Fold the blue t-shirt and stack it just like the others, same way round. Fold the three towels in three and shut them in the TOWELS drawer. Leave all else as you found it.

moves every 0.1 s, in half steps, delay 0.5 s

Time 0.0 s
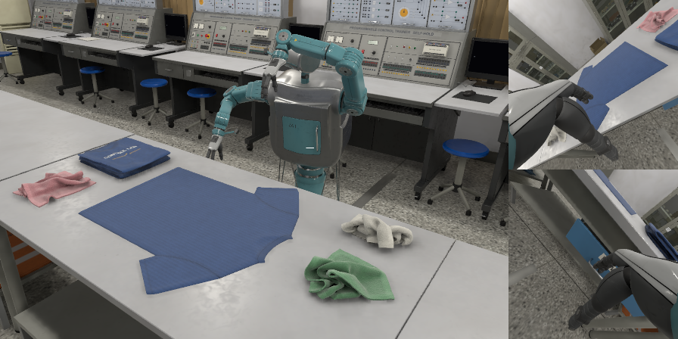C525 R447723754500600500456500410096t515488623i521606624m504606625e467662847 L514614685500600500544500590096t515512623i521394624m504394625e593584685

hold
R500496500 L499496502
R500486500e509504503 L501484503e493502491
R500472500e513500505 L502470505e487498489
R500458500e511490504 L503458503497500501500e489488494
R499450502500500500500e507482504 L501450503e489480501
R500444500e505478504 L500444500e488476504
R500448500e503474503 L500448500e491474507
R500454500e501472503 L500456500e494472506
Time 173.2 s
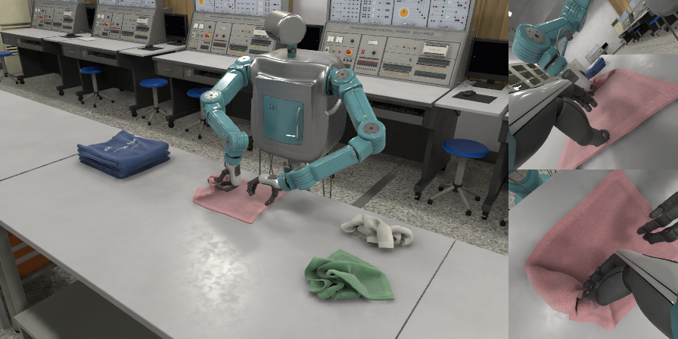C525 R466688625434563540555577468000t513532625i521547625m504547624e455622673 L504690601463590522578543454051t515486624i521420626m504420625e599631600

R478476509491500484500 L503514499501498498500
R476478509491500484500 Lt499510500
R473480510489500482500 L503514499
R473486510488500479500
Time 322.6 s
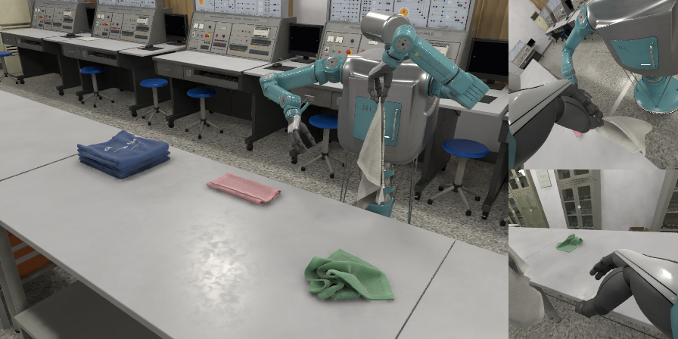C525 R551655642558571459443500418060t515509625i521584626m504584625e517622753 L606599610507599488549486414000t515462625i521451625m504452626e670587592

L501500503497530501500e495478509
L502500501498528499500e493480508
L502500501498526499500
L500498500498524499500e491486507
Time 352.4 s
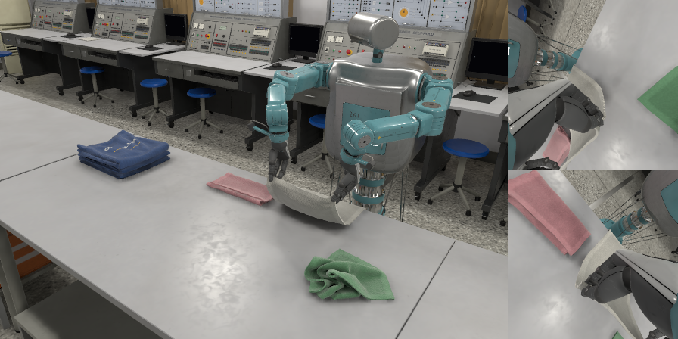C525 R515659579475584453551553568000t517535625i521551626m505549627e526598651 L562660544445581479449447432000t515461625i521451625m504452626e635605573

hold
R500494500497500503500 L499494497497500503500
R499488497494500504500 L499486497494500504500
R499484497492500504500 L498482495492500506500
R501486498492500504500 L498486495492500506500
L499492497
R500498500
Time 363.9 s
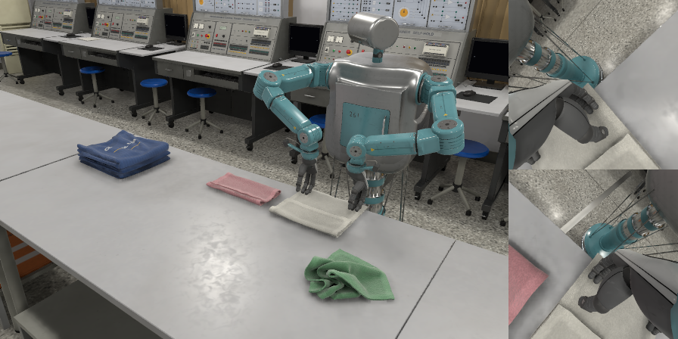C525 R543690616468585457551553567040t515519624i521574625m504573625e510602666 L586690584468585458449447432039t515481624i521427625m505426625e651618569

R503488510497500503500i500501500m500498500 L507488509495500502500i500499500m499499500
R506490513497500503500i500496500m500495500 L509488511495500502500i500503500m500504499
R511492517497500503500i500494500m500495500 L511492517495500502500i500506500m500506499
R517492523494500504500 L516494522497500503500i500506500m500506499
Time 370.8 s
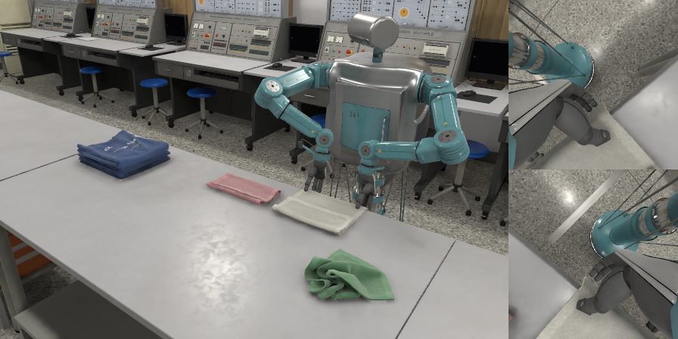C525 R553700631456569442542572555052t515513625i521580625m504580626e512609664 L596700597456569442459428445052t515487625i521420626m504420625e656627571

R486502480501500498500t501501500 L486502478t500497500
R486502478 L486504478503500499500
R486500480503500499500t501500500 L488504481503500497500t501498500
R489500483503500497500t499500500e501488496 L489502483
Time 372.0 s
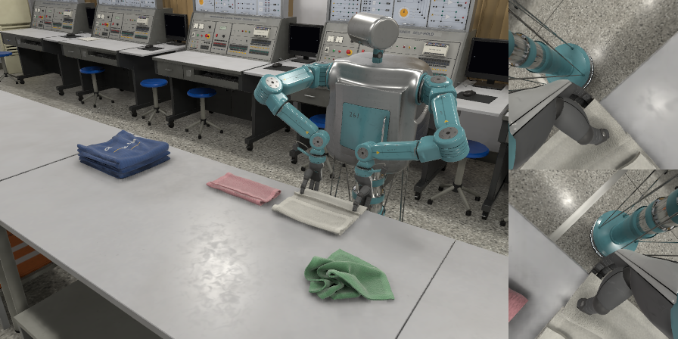C525 R548699625459573445544569558050t515515624i521580625m504580626e511605665 L592699591458572445456431443049t515484624i521420626m504420625e655624570

R503488503 L503486503t500501500
R501486504 L501486503
R501486503502500501500 L501488503
R501488503 L501488503
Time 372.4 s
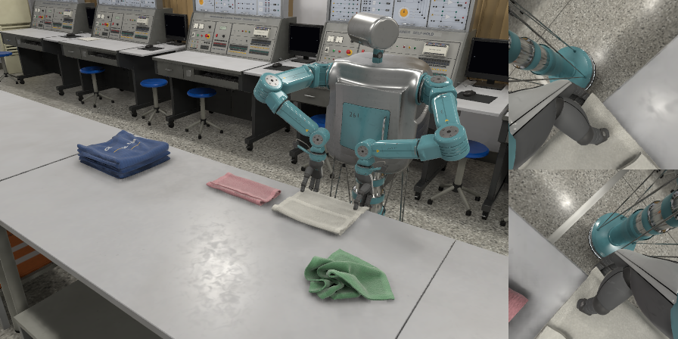C525 R549696626460574446545567559051t515514624i521580625m504580626e511603665 L593696593459574446455433442051t515486624i521420626m504420625e655623569

R500490500 L500488500
R500490500 L501490498
R501492498 L500492500
R501492498 L500494500
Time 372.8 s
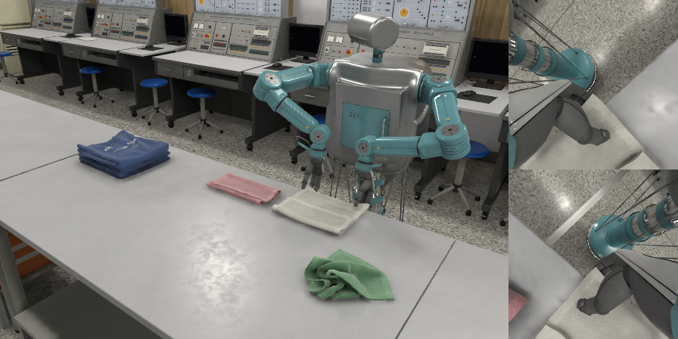C525 R550694627460574447545567559051t515514624i521580625m504580626e510601666 L594694593459575447455433441052t515487624i521420626m504420625e655621569

R499494497 L498494499
R498494499 L499494497
hold
L500498500
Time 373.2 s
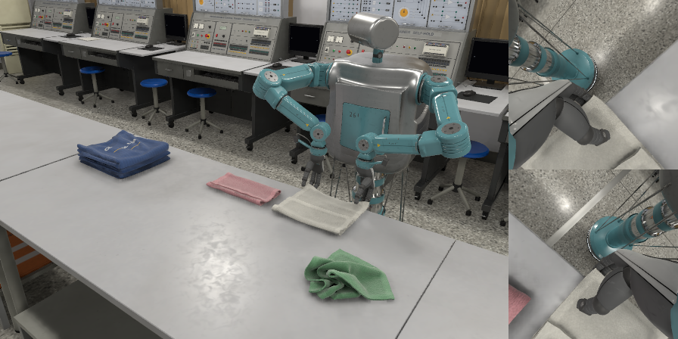C525 R550691627460575447545566560051t515514624i521580625m504580626e510600666 L594692593459575447455433441052t515487624i521420626m504420625e655620569

hold
hold
hold
hold
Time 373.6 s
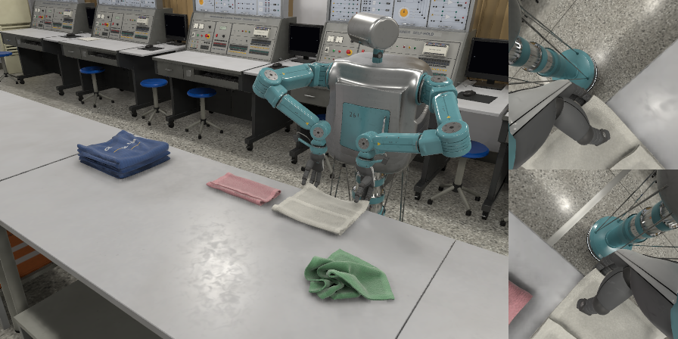C525 R550690627460575447545566560051t515514624i521580625m504580626e510599666 L594690593460575447455433441052t515487624i521420626m504420625e655620568

hold
R502500501
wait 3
Rt500505500i500495500m500495500 Lt500495500i500505500m500505500
R501500503 L501500503
Ri500495500m500495500 Lt500495500i500505500m500505500
R501500503t500504500i500495500m500494500 L503500503t500496500i500505500m500505500
R501500503t500503500i500495500m500494500 Lt500496500i500506500m500505500
R501500503t500503500i500495500m500494500 L501500503t500496500i500506500m500505500
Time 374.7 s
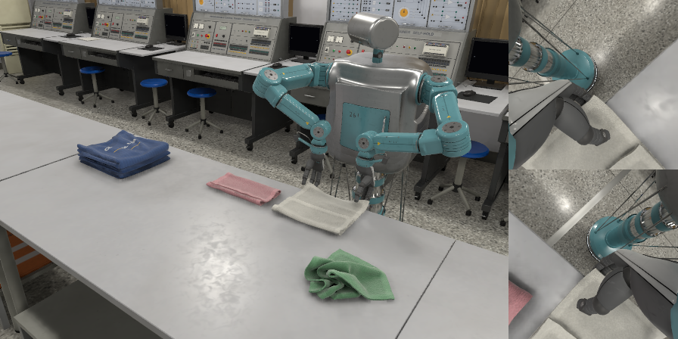C525 R550690627460575447545566560050t515515624i521580625m504579626e510599666 L594690593459575447455433441050t515486624i521420626m504421625e655620568

R501500503t500503500i500495500m500494500 L501500503t500496500i500506500m500505500
R501500503t500503500i500495500m500494500 L503500503t500496500i500506500m500505500
R501500503t500504500i500495500m500494500 L503500503t500495500i500506500m500505500
R503500503t500504500i500495500m500494499 Lt499495500i500506500m500505500
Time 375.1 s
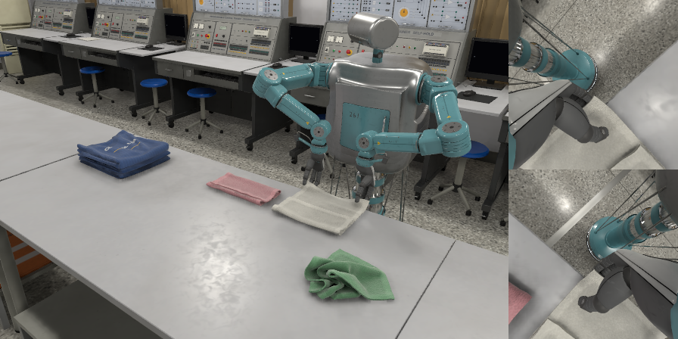C525 R550690628460575447545566560036t515520624i521572625m504571626e510599666 L594690594459575447455433441036t516480625i521429626m504428625e655620568

Rt500504500i500495500m500494499 L501500503t499495500i500506500m500505500
R501500503t499504500i500495500m500495500 L501500503t500495500i500506500m500505500
R501500503t499504500i500495500m500496500 L501500503t500495500i500506500m500505500
R501500504t500504500i500495500m500496500 L501500503t500495500i500506500m500505500
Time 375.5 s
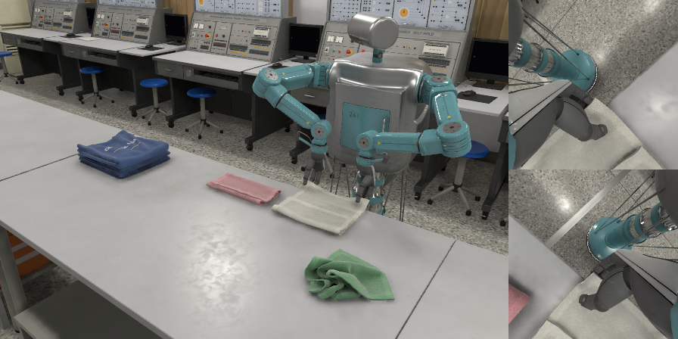C525 R551690628460575447545567560026t516524624i521566625m504564626e510599666 L595690594460575447455433441025t516475625i521436626m504434625e655620568

R503500503t500504500i500495500m500495500 L501500503t500495500i500506500m500505500
R503500503t500505500i500494500m500495500 L501500503t500495500i500507500m500505500
Rt500505500i500494500m500495500 Lt500494500i500507499m500505500
Rt500505500i500494500m500495500 Lt500494500i500507498m500505500
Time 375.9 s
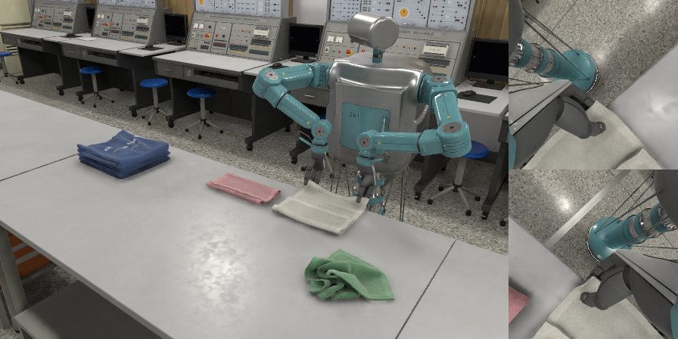C525 R551690629460575447545567560016t515528624i521561625m504558625e510599666 L595690595460575447455433441014t515470625i521442626m504440625e655620569

Rt500505500i500494499m500495500 Lt500494500m500505500
Rt500505500i500494498m500495500 Lt500492499m500506499
Rt500506500 Lt500494499i499504499m500501500
Rt500505500 Lt501481493i498512495m501505497
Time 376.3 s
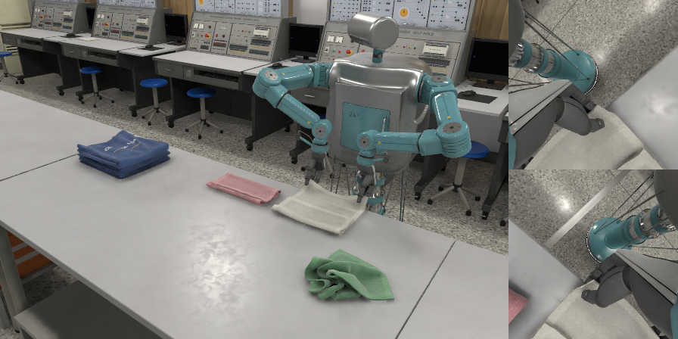C525 R551690629460575447545566560005t515533624i521554626m504552625e510599666 L595690595460575447455433441003t515465625i521448626m504445626e655620569

Rt502515495i499491497m500494497 Lt503469486i497521490m501509494
Rt503528488i497482492m501489494 Lt505461480i496526486m501512493
Rt505538480i496475487m502486491
Rt505537481
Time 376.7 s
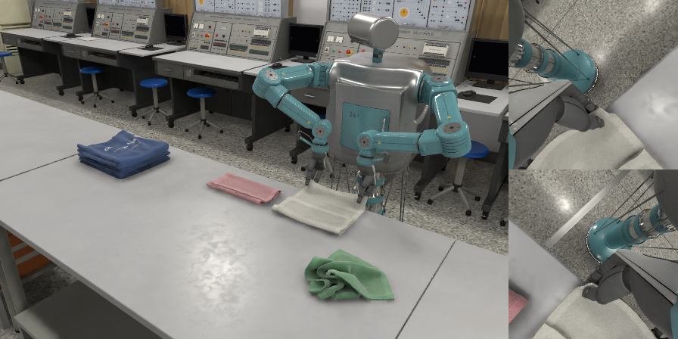C525 R551690629460575447545566560000t515536626i522550625m504549627e510599666 L595690595459575447455433441000t515463626i522449626m504450626e655620569

hold
Rm502488493
R498500499 L500498500
R497492497503500497500 L499492497503500497500
R495482496506500496500 L498482495506500496500
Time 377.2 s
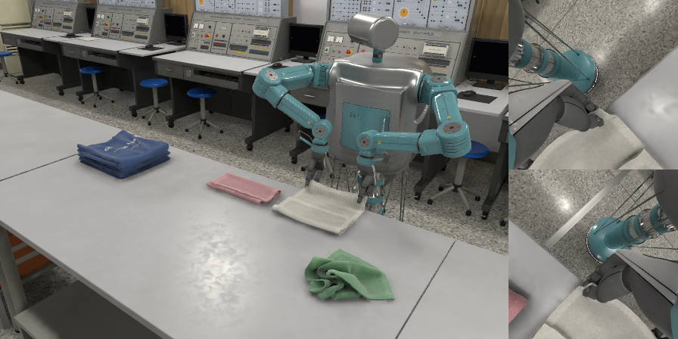C525 R551690629460575447545566560000t514538625i522547625m503547626e510599666 L595690595459575447455433441000t515461625i522449626m504451625e655620569

R492472493509500493500m501487492 L496472492509498493500
R489468490511502491500 L493468489511498491500
R486466485515502488500 L491466484515500488500
R485466482517500487500 L488466479517500487500
R482468479517500487500 L486468478519500488500
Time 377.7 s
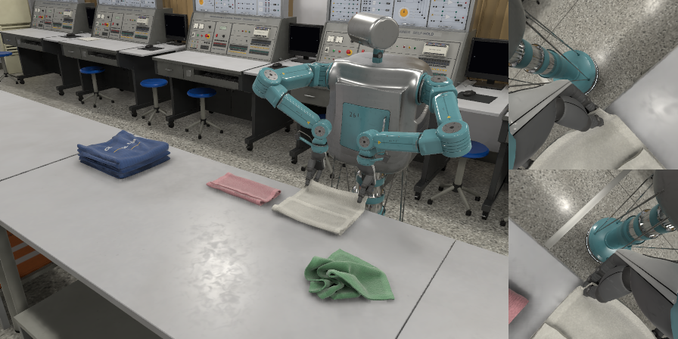C525 R551688629461577449546564561000t514538625i522547625m504548626e510598667 L595688595461576449453435440000t515461625i522449626m504451625e655619568

R482472479517500487500 L486472478517500487500
R484478480515500488500 L486478480515500488500
R487486483514500490500 L488484481512498489500
R488492485511500493500e504502493 L490490486509500493500
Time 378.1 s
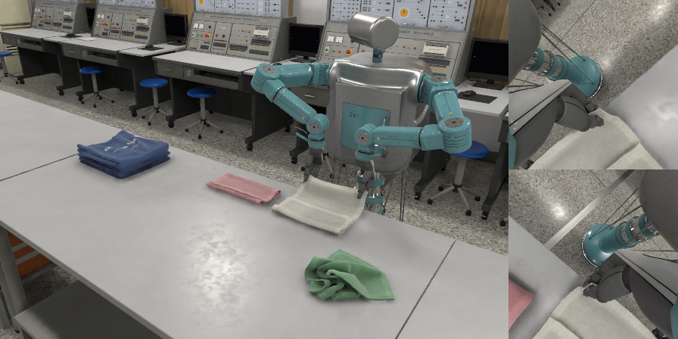C525 R549682627466583456551556566000t514538625i522547625m504547626e508594669 L594682593467583455450444434000t515461625i522449626m504451625e655614567

R493494489506500496500e504498495 L493494489508500496500
R496496494e504498495
L501500498501500498500
R500500500500500500500
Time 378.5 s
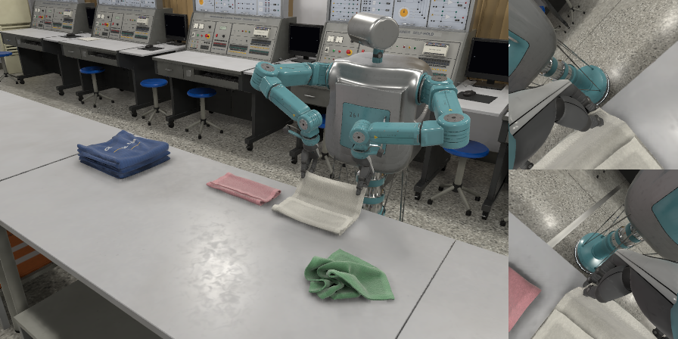C525 R545677623475591466555542572000t514538625i522547625m504547626e508595669 L591677589474591466445458428000t515461625i522449626m504451625e652612568

hold
hold
B508500500
B523500500
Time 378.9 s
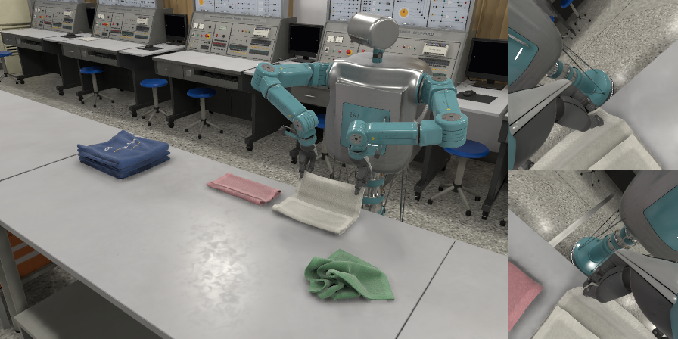C525 R544676621477593470556538574000t514538625i522547625m504547626e509594669 L590676587477593470444462426000t515461625i522449626m504451625e651612568

B538500500
L496504494 B547500500
B548500500
R499500502 B541501499
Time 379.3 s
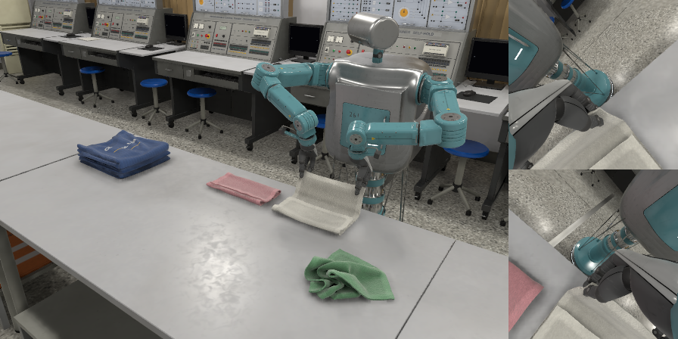C525 R544676621477593470556538574000t514538625i522547625m504547626e508594668 L590676587477593470444462426000t515461625i522449626m504451625e650612567

B528501499
B511500500
hold
hold
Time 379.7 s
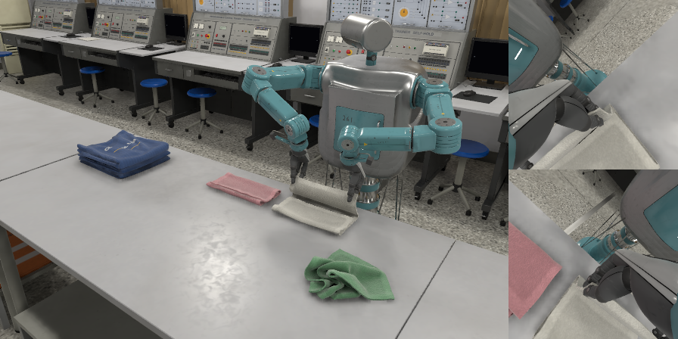C525 R531676603478593470556538574000t514538625i522547625m504547626e497594652 L576676569478593470444463426000t515461625i522449626m504451625e639612552

L500500500
hold
hold
hold
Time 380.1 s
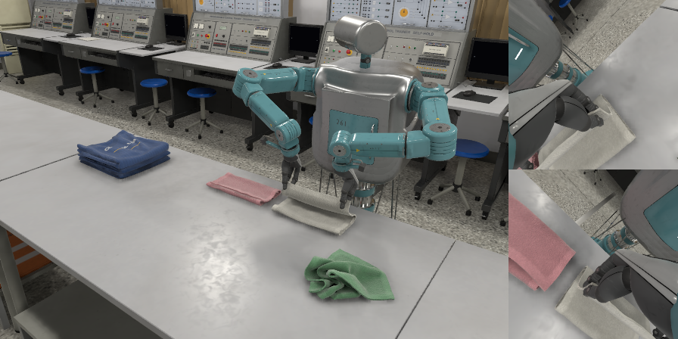C525 R528676599477593470556538574000t514538625i522547625m504547626e492595647 L574676565478593470444463426000t515461625i522449626m504451625e634612546

hold
hold
hold
R499502497503500497500 L499502497503500497500
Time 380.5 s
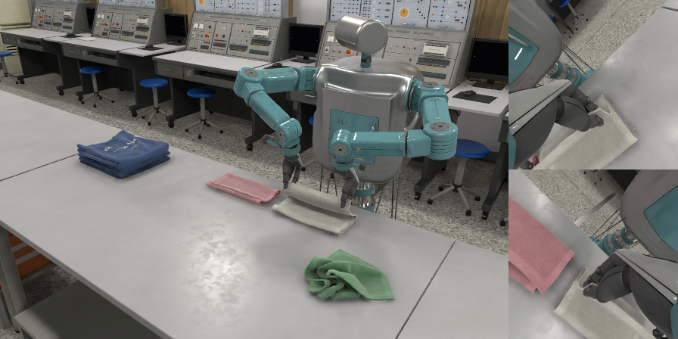C525 R528676599477593470556538574000t514538625i522547625m504547626e492595647 L574676565478593470444463426000t515461625i522449626m504451625e634612546

R496504494506500496500 L496504494506500496500
R493506491508500494500 L494506492508500494500
R493508489511500491500 L493508489511500493500
R494510487514500490500 L491512489514500490500
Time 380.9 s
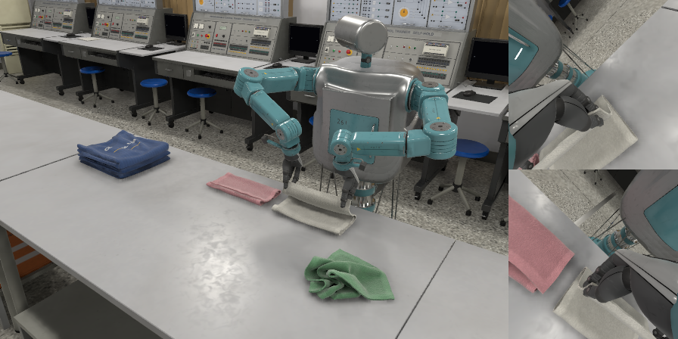C525 R528676599477593470556538574000t514538625i522547625m504547626e492595647 L574676565478593470444463426000t515461625i522449626m504451625e634612546

R491512484517500489500 L490514486517500487500
R489516483519500488500 L489516483518500485500
R489518482520500486500 L489518483518500485500
R489518482520500484500 L489518483520500486500
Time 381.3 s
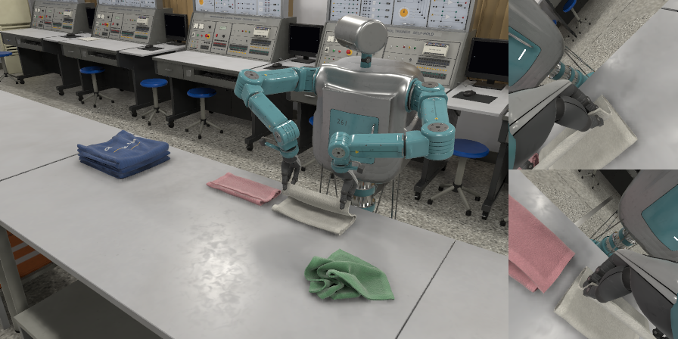C525 R527678598482595476558530576000t514538625i522547625m504547626e493597645 L573677564482595476443470424000t515461625i522449626m504451625e632613547

R489520483520500484500 L489518483520500486500
R488520485519500488500 L490518486518500485500
R489518488517500489500 L491518489517500487500
R493514489514500490500 L493516491514500490500
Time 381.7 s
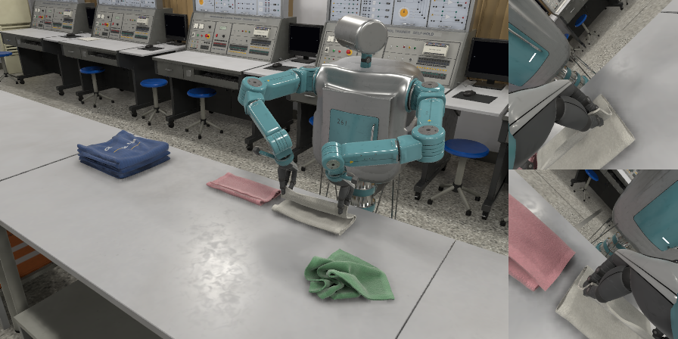C525 R525681594493599491560512579000t514538625i522547625m504547626e498604640 L571681561493599491440488421000t515461625i522449626m504451625e625616549

R494512492511500491500 L494512492510500491500
R496510492509500493500 L496510494509500493500
R496508494508500496500 L498508495506500494500
hold
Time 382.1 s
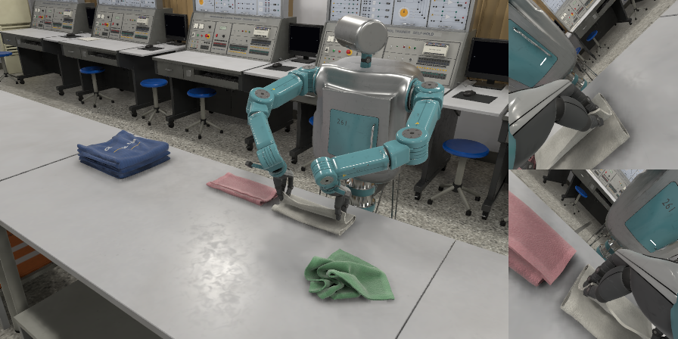C525 R523685592504600504560494579000t514539624i522547624m504547626e506612633 L569685558503600505440506420000t515461625i522449626m504451625e615620555

hold
R500500500500500500500
L498500499500500500500
hold
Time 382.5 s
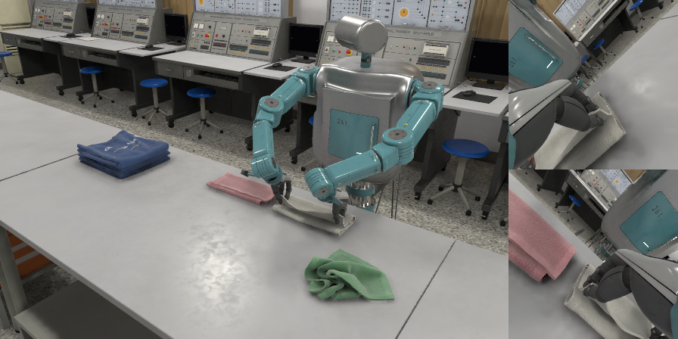C525 R523687591508599510560487579000t514539624i522547624m504547626e514618628 L568687558508599511440513421000t515461625i522449626m504451625e608623560

hold
hold
hold
hold
hold
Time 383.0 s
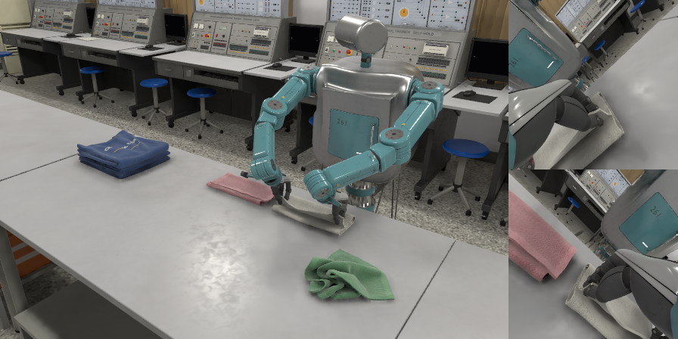C525 R523687591508599511560486579000t514539624i522547624m504547626e515619628 L568687557509599511440514421000t515461625i522449626m504451625e607623561

Rt504527487i497486493m501493495 Lt503471486i497519491m501505496
R498502499t502507496i499506501m500507499 Lt501492495i499500498m500492499
Rt501489500i500518502m500522502 L500500500499500502500t500511499i499490499m500484501
R498500499498500499500t500484500i500521501m500518500 L501500498t500516499i499482500m500486500
R501500498497498501500t501482501i499521499m500517499 L499500497499500502500t501518500i499481499m500484501
R499500497t500491500i499510499m500506498 Lt500510500i500488500m500492500
R497500497497500501500t500498500i499503499 L497498497497500501500t500503501i500497500
R495498496497500503500i500498500 L498498495495500502500t500499501
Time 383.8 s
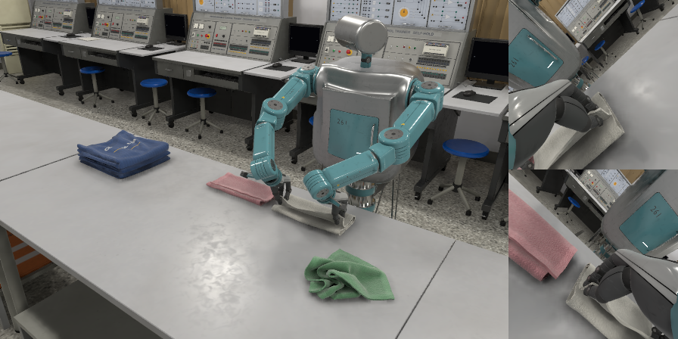C525 R522687591508599511560486579008t515536623i522557626m504560627e515619628 L568687557508599511440513421006t514464623i521444625m504441625e607623561

R496498494494500504500m500499500 L496498494494500504500
R494498492494500504500 L494500492494500506500
R493498489492500506500 L493500489494500506500
R492498487492500506500 L492498487492500506500
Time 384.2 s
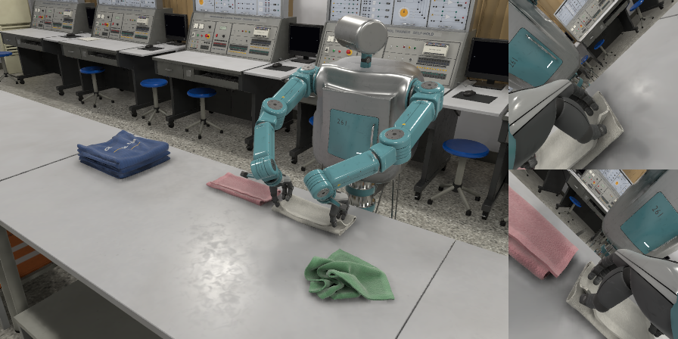C525 R522687590507599509560488579032t515523624i521571625m504570625e515618628 L568687557507599509440511421032t515477624i521430625m504430625e607623560

R491498484491500507500 L490498486492500506500
R489500483491500507500e500484500 L489498483491500507500
R489500483489500509500 L487498483489500509500
R489498483489500509500 L489498483489500509500
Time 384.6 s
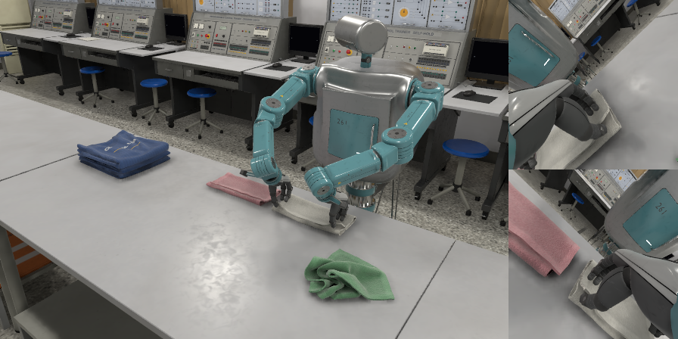C525 R521687589504600505560494580030t515524624i521569625m504569625e513617629 L567687555503600505440506420030t515476625i521430625m504430625e609622559

R490496486489500509500 L490496486489500509500
R493490489489500507500 L493492489489500509500e516482484
R496484494489500507500 L496486494489500509500
R498478499489500507500 L500478500491500507500
